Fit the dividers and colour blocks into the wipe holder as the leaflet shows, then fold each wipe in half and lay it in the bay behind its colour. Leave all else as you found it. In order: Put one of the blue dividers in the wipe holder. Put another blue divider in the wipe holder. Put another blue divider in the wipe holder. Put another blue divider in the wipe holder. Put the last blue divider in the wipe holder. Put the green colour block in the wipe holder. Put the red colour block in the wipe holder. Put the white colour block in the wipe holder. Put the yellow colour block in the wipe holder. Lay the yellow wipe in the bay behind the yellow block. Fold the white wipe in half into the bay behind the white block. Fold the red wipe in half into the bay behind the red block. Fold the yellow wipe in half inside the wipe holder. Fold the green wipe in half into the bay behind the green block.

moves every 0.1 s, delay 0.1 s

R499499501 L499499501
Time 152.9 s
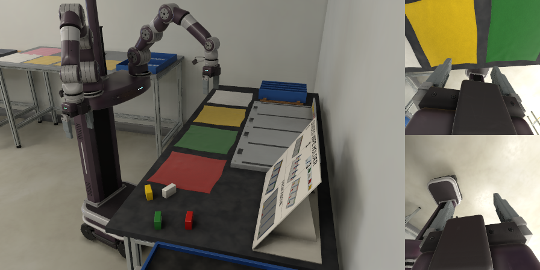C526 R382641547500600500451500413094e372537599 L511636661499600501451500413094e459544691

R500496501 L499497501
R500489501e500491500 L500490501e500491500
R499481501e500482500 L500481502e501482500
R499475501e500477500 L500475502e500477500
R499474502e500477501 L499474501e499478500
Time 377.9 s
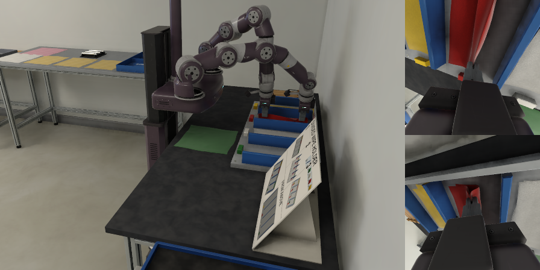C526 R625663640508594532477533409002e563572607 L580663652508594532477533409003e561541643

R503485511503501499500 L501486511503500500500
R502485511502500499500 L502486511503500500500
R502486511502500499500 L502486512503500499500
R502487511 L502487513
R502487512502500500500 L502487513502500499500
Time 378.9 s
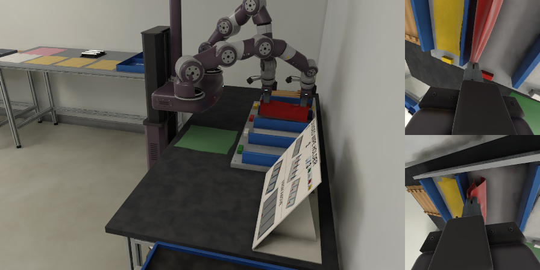C526 R629648652510591539477541412002e561568612 L583649665510592538476540411003e557530654

R503489514502500499500 L502490514503500500500
R503493515502500499500 L503492516
R503496516502500499500 L503495516502500499500
R502499515502500499500 L503499515503499499500
R501502512503500499500 L502502513
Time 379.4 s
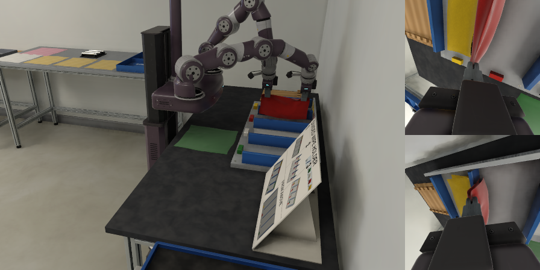C526 R631644660511590542477543413002e561572615 L585645673511591541477542413003e556527659

R501507504 L500508504501500499500
R499511496 L497512495
R497510488499500500500 L496510488499500500500
R495507484497500500500 L495507484498500501500
R494504483496500501500 L494504483497500501500
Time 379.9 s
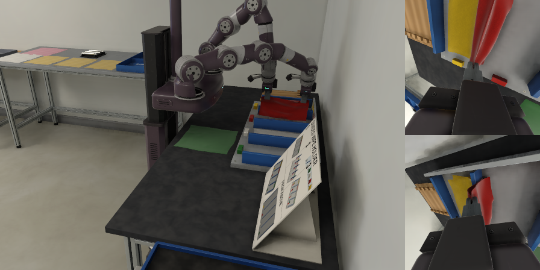C526 R631649662511589543477545414002e562575615 L585649674511590543477544413003e559531658

R493502483496500501500 L494502483496500501500
R494501484497500501500 L494502484496500501500
R495501485497500501500 L495502485497500501500
R496500488 L496501489497500501500
R497500492498500500500 L497500492
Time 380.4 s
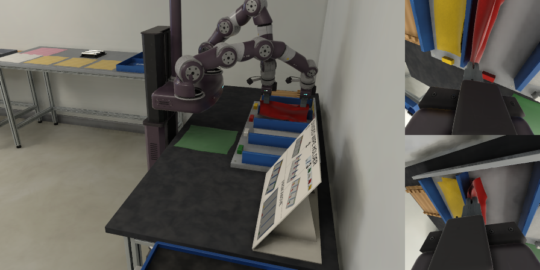C526 R629651653510592538477539411002e562571612 L583651666510592538477539411003e558532654

R498500496 L498500496
hold
hold
hold
hold
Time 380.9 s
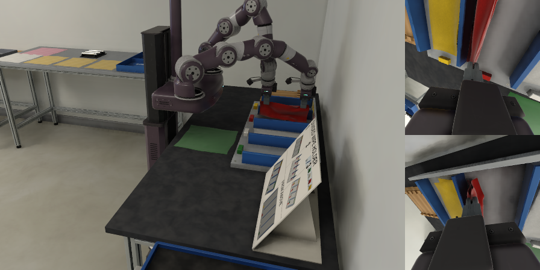C526 R628651651510593536477537410002e562570612 L583652664509593536477537410003e558532653

hold
hold
R498499499 L498499499
R498498497499500500500 L498499497499500500500
R497498493 L497498494
R496498490498500501500 L496498490498500500500
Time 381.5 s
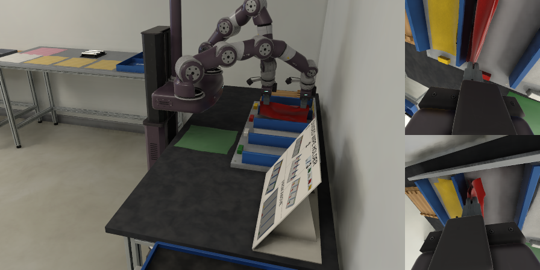C526 R628651650510593535477537410002e562569612 L583651663509593535477536410003e558532653

R495499487497499501500 L495499486497500500500
R495500486497499501500 L495501486497500501500
R495503486497500501500 L495503487497500501500
R496506487497500501500 L495506488
R496507489 L496507489498500500500
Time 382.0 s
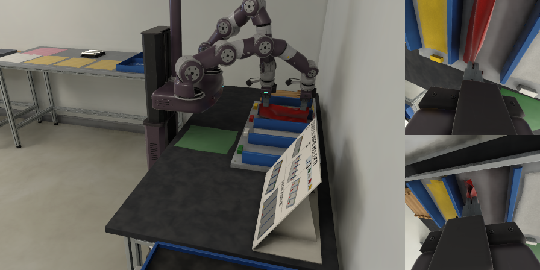C526 R626652643508595531476532408002e561567610 L581652656508595531476532408003e557532651

R496507490498500500500 L496507490498500501500
R497505491 L497506491498500501500
R498504493499500500500 L497505493
R498503496499500500500 L498503495499500500500
R498501498
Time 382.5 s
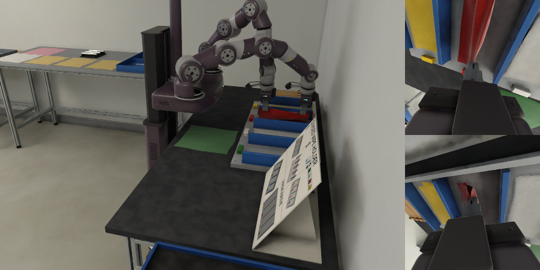C526 R625655639507595529477530407002e562567608 L580656651507595529476530408003e557535647

hold
hold
hold
R498502498499500501500 L498502498499500500500
R498505495497500501500 L497506496497500500500
R498509493496500501500 L497509494496500501500
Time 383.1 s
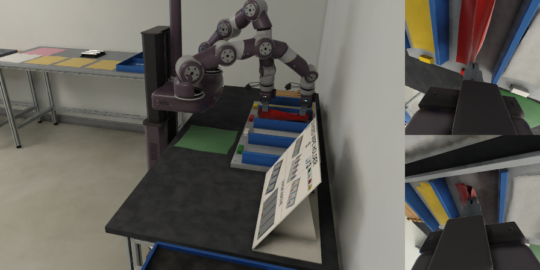C526 R625657638506596527476528407002e562568608 L580657650507596527476528407003e558535647

R497512492495500501500 L497511493495500502500
R496513492495501501500 L496513492494500502500
R496514492495501501500 L496515492494500501500
R497515493496500501500 L497516494496500501500
R498515494497500500500 L497515495
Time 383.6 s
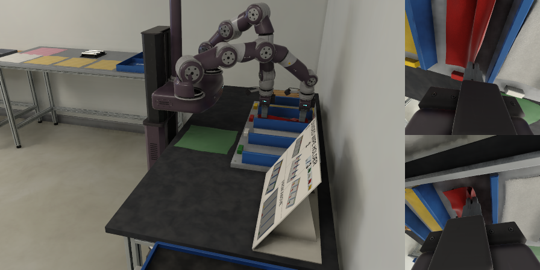C526 R624664634504598519475520405002e563572608 L578664647505598519476520405003e561539645

R498514495 L497514496498500500500
R498512497 L498512496
R498509498499500500500 L498509498
R498506498 L498506499
R499502499 L498504499
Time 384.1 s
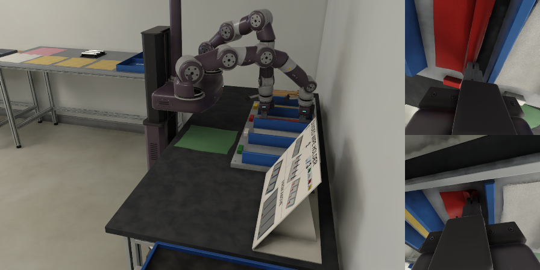C526 R624671632504599517475517405002e564577608 L578671645505598517476518405003e564546643

hold
hold
hold
R499497501501500499500 L499497502501500500500
R499495502503500499500 L499494503502500499500
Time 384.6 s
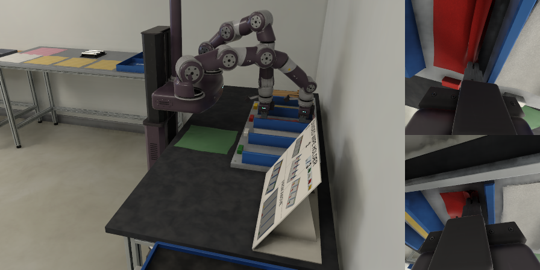C526 R624671632504598517475517405002e564578608 L578672645505598517475518405003e564547642

R500492503505500498500 L500492504504500499500
R500490504506500498500 L500490504506500499500
R501489505506500498500 L500489505507500498500
R501489505506500498500 L500489505507500498500
R500489505507499498500 L500490506507500498500
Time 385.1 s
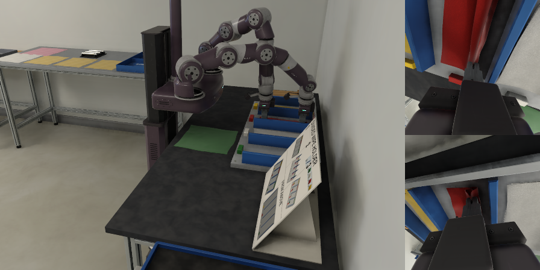C526 R624667634507596526476527407002e563574607 L579667647507596526476527407003e562544642

R500490505507499498500 L500490506507500498500
R501491505507500498500 L500491505507500498500
R501492506507500498500 L500492505507499498500
R501493506507500498500 L501493506507499498500
R501493506507500498500 L501494507507500498500
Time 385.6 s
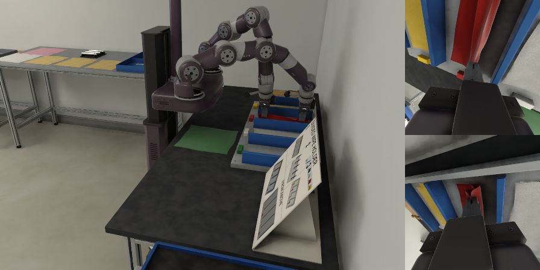C526 R625662637510592538478539411002e563570604 L579662650510592538478539411003e559542640

R501493506507500498500 L501494506507500498500
R500494506507500498500 L500494506507500498500
R500494506507500498500 L500494506507500498500
R501493506507500498500 L500494506507500498500
R501493507507500498500 L501494506506500498500
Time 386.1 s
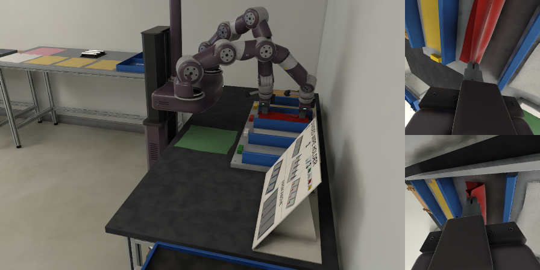C526 R626659640513586549479551417002e563569603 L580660653513586549479550416003e558543638

R501493506506500498500 L501494507506500498500
R501494505506500498500 L500495506506500499500
R501495505505500498500 L500495505506500499500
R500496504504500499500 L500496504505500499500
R499496502503500499500 L499497503503500499500
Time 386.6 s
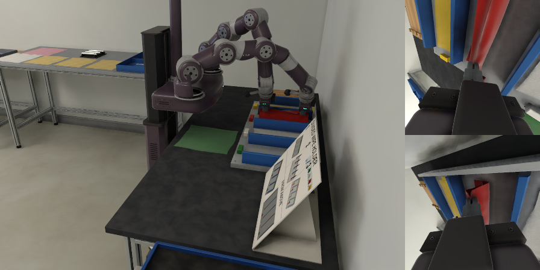C526 R627657643515580558481560422002e563569601 L581657656515580558480559422003e557544636

R499498501e503498499 Le499501499
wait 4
L499499500
hold
hold
R500496503 L500496503
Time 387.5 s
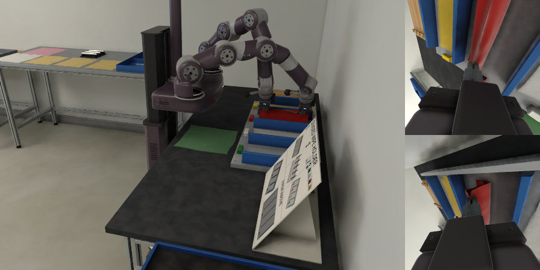C526 R627656644515579559481561423002e563569601 L581657657515579559480561423003e557544636

R501493506501501500500 L501494506
R502490510 L501491510501500500500
R502488513 L502488513
R502487514 L503487514
R503487514 L503487514501500499500
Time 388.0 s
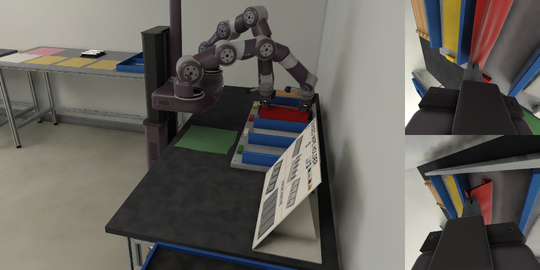C526 R628653648516579560480562424002e563567603 L582653660515579559480561423003e557541639

R503488514 L503487514
R503488514 L503488514
R503488514 L502489515
R503489514 L503489515
R503492516 L503492516
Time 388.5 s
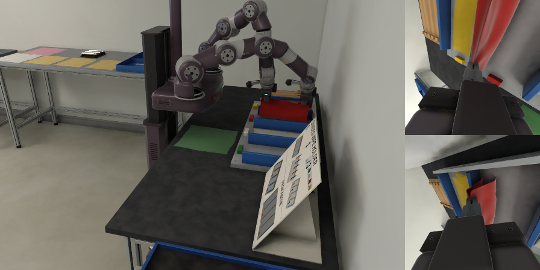C526 R630647655516579560480562424002e562567607 L584647668516579559480561424003e557535646

R503494516 L503494516
R503496517 L503496517
R503497515 L503499515
R501504507 L501505507
R499511498 L498511497
